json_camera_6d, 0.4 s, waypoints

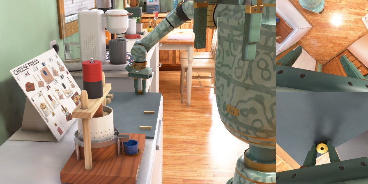R 12 -5 1697, 1 95 30, -89 -13 44, 29. L 145 -77 580, 1 95 31, 48 26 -84, 110. Base. Camera 1375, -1 -95 -31
{"right": {"position": [0.012, -0.005, 1.697], "rotation": [-0.458, 0.275, -0.846, -0.889, -0.127, 0.440], "gripper": 0.029}, "left": {"position": [0.145, -0.077, 0.580], "rotation": [0.879, -0.157, 0.451, 0.478, 0.265, -0.838], "gripper": 0.110}, "base": [0.000, 0.000, 0.000]}

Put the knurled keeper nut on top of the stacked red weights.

{"right": {"position": [0.011, -0.014, 1.690], "rotation": [-0.442, 0.277, -0.853, -0.897, -0.121, 0.426], "gripper": 0.019}, "left": {"position": [0.145, -0.078, 0.579], "rotation": [0.879, -0.157, 0.451, 0.477, 0.265, -0.838], "gripper": 0.110}, "base": [0.000, 0.001, 0.001]}
